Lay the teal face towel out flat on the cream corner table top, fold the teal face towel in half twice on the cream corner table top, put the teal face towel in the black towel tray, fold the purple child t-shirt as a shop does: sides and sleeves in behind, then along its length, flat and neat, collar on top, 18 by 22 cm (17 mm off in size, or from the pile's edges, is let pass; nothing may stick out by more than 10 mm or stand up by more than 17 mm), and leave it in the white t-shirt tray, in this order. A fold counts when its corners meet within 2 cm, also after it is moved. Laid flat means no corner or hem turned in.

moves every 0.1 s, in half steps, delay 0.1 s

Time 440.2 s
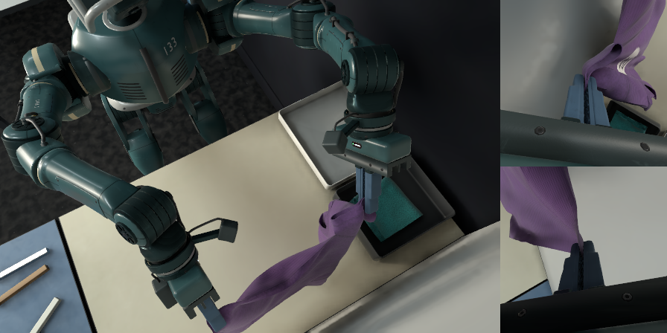C566 R485653252538572442544431443003e405639322 L545643292510574434449561561003e530643391

R515490507498498496500 L516500508499502504500
R525482513495498493500 L525500513499502507500
R530480517495498493500 L530500517499502507500e507498511
R532480518495496493500 L530502520499502507500e511498512
R533480517495496493500 L532502521499502507500
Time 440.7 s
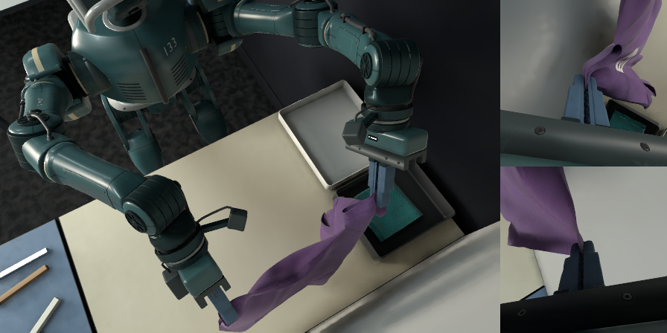C566 R491650255542569441542427446003e407638324 L551643296505574433447559561003e531643393

R533480517496498492500 L532504521501502508500
R533484520496498492500 L532506521501502508500
R532484518497496495500 L531508523502502510500
R527488520498496496500 L524510525502502510500
R515498520501498498500 L510516526505502509500
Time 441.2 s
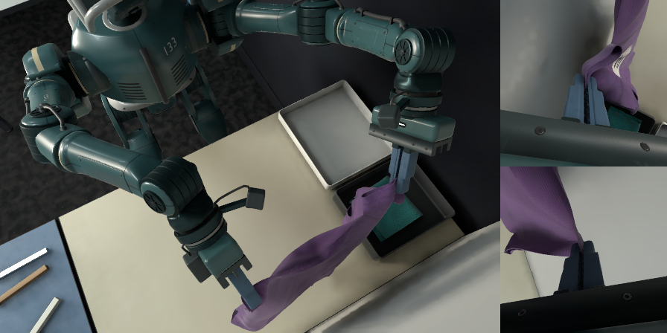C566 R500645260548564440539423449003e412638327 L559644302497575434443553563003e534644395

R499506520504498501500 L495522527508502506500
R484514523506500505500 L483524527507502504500
R478520526509500508500e471484497 L479524529507502504500
R477522528511500509500 L479522529506502505500
R477524528511500509500 L477522528505502504500
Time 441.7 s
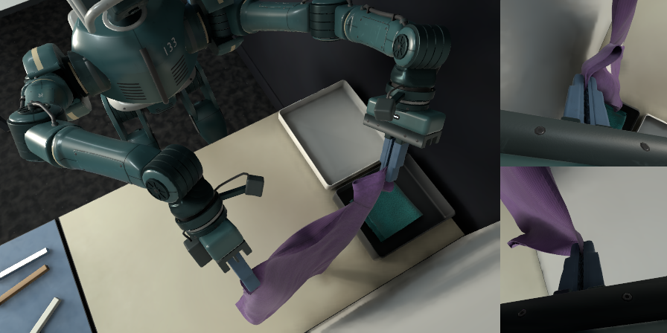C566 R498648266546569444542427445003e408635327 L556650309493579439442547567003e540649401

R477524528512500507500 L477522528506502502500e520512535
R477524528514500509500 L477522528506502502500
R477522528512500510500 L476522526505502504500
R478522526511500509500 L477524528507500504500
R478522526512498510500 L477522528509500502500
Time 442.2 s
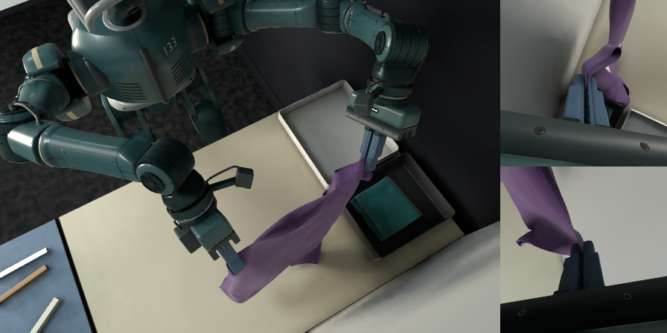C566 R491655274540578452547438438003e402633325 L550657317490581443442542570003e546653410

R477522525512498510500 L476520526509502502500
R477522525514500509500 L476522529509502502500
R477522525514500509500 L476522529509502502500
R477520525514500511500 L476520526510502500500
R477520525514500511500 L476520526510502500500
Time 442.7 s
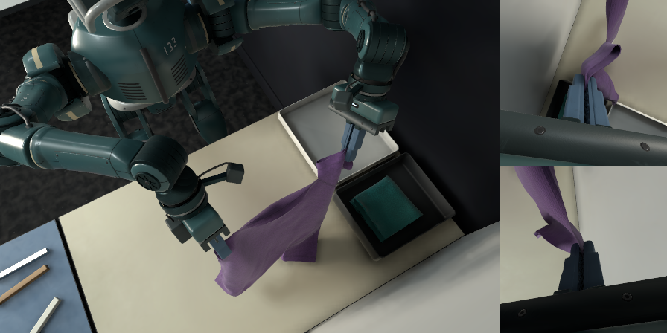C566 R485661281533587462553450431003e398633324 L543662325488585449442535573003e549656416

R477522525514500511500 L476520526510502500500e504498514
R475520524514500511500 L476518526513502500500
R479516519511500509500 L479514522510502500500
R487512513509500505500 L486512514506502499500
R494506508 L494506508
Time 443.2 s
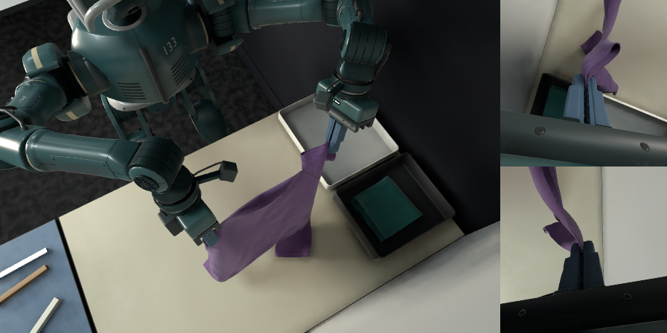C566 R479665287525593472557463427003e396633323 L537667331488590457443529577003e550656419

R497502503502500501500 L497502503502500501500
L499500502502500501500
L500500500
hold
hold
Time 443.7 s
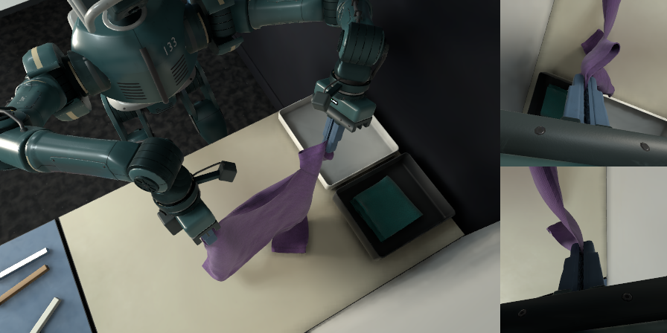C566 R479666288524594474557465426003e395634322 L537668332487590459444527578003e550656419

hold
hold
hold
hold
hold
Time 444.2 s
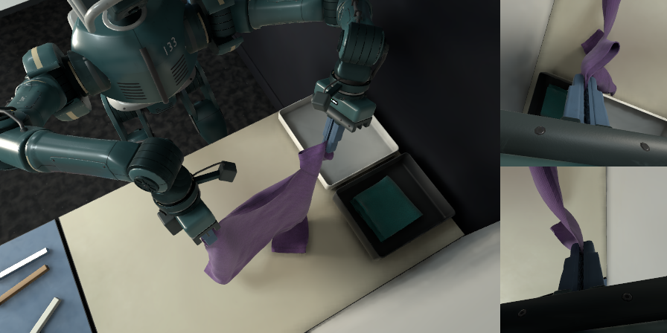C566 R479666288524594474557465426003e396634322 L537668332487590459444528578003e550656419

hold
hold
hold
hold
hold
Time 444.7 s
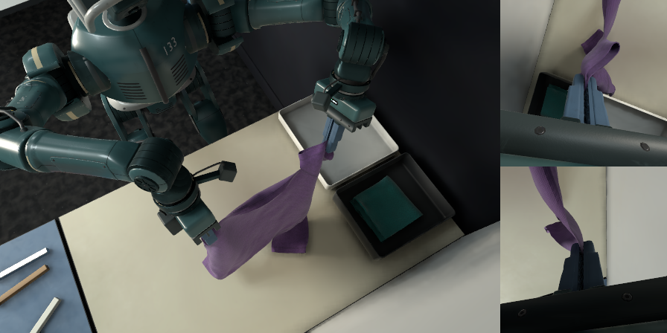C566 R479666288524594474557465426003e396634322 L537668332487590459444528578003e550656419

hold
hold
hold
hold
hold
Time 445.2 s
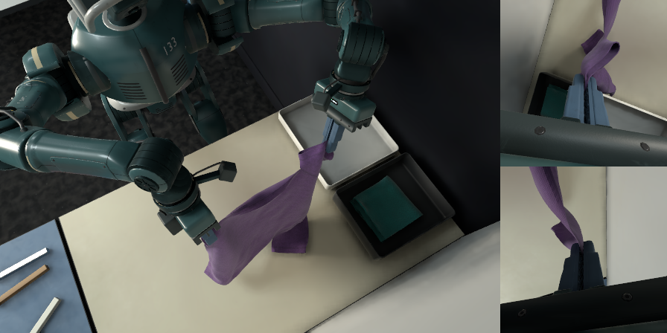C566 R479666288524594474557465426003e396634322 L537668332487590459444528578003e550656419

hold
hold
hold
hold
hold
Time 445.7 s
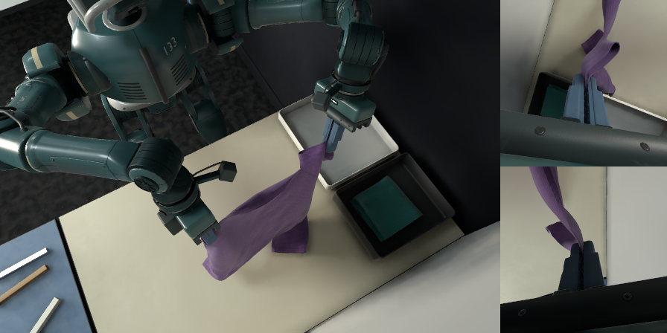C566 R479666288524594474557465426003e396634322 L537668332487590459444528578003e550656419

hold
R494502498502500501500 L496500499
R488506495 L490502497503500500500
R482512493504500501500 L484502494506502499500
R478514492507502504500 L479502493506502499500
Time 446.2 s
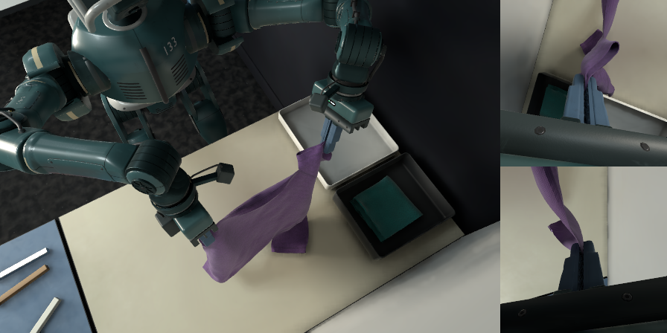C566 R477667287523594474557466426003e395634322 L536668332487591460444527578003e550656418

R477516494507502504500 L478502492506500499500
R475516495507502504500 L478504495507500498500
R474516494509500502500 L478502495507502498500
R477516494507500501500 L477502494506502499500
R477516494506502502500 L478502492507502501500
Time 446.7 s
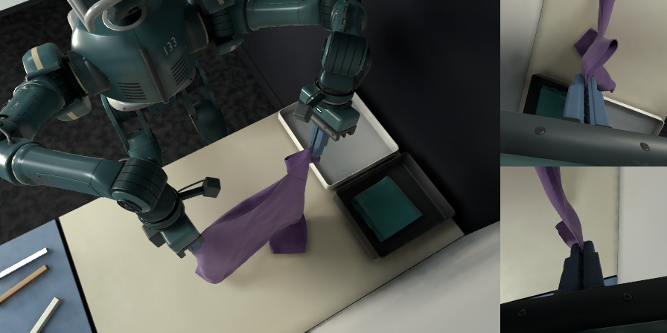C566 R470672285521596482557473423003e390636319 L529668330488593466445523581003e548654414

R475518495507502504500 L479502493508502499500
R477518494507502504500 L478502495507502498500
R477518494509500502500 L477502494507500498500
R477516497509500502500 L477502494507500498500
R477516497506502502500 L478502492507502498500e487488484
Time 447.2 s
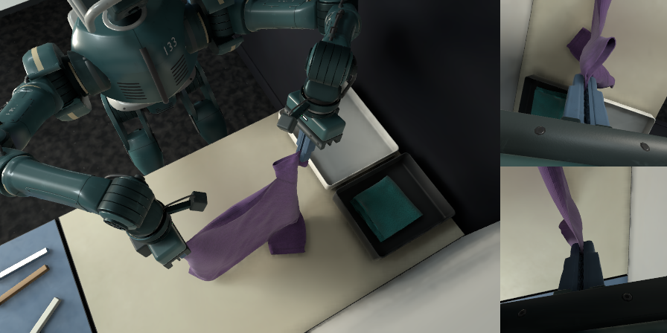C566 R464676284519598488557480420003e385639317 L523669328489595472446518582003e545652408

R477518494506502502500 L479500493507502498500e486486483
R477518494509502502500 L479500493507502498500e486488483
R477518497509500502500 L477502494507502498500
R477518497509500502500 L477500494507502498500
R477518497509502502500 L477500494507502498500
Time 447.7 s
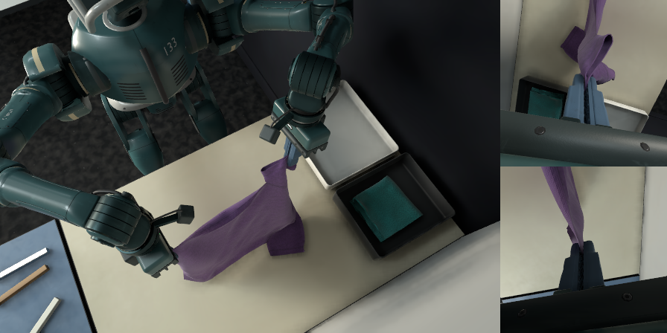C566 R457681282517598495556486419003e381642315 L517669326491597479448513584003e542649403

R480518496507502501500 L479500493508502496500
R484516497504502501500e488502498 L484500494505502497500
R488510498504500501500 L488500495504502498500
R494504501
hold
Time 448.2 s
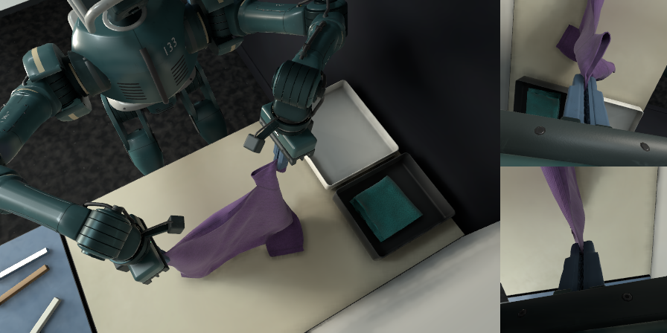C566 R453685282516599500556491417003e377644313 L512670325493599485450510586003e538647398

R500500500 L500500500
hold
hold
hold
hold
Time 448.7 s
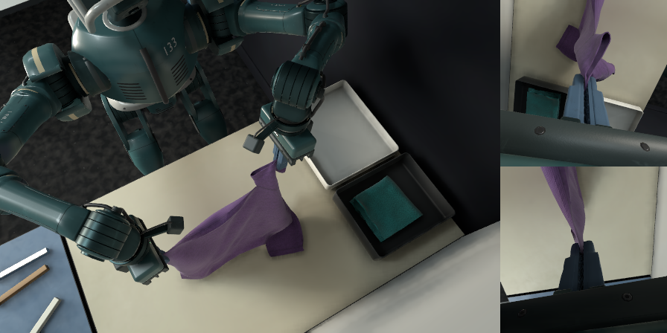C566 R453685282516599500556491417003e377644313 L512670325493599484450510586003e538647398

hold
hold
hold
hold
hold
R496504502 L499502502
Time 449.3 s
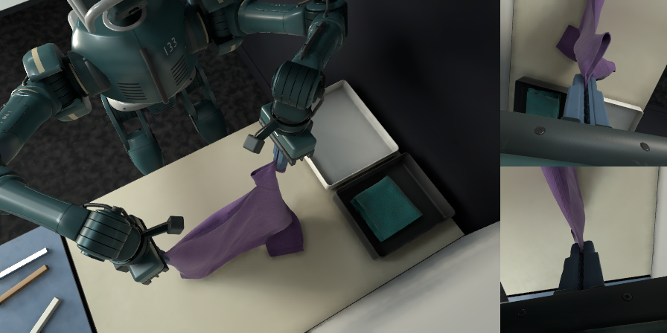C566 R453685282516599500556491417003e377644313 L512670325493599484450510586003e538647398

R492508504498498499500 L497506503
R488512505496494499500 L495510506
R485516509496492499500 L494510508
R485518511496494499500 L494512508
R487516513497496500500 L494512508
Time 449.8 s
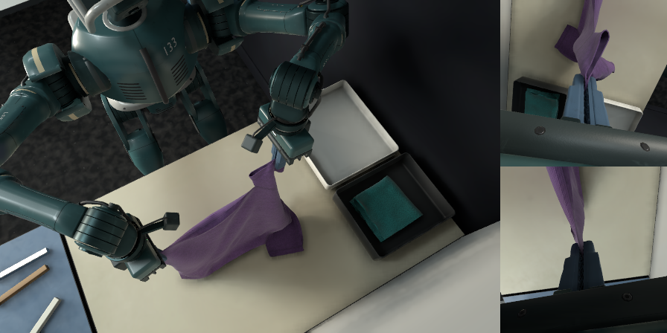C566 R450688283516599498559489420003e373645313 L511671326493598484450510586003e539648399

R489514514498498499500 L494512511500498500500
R489514517497498497500 L494512511
R488512518497500497500 L494510511
R488512518497500497500 L493510512
R489512520 L494510513
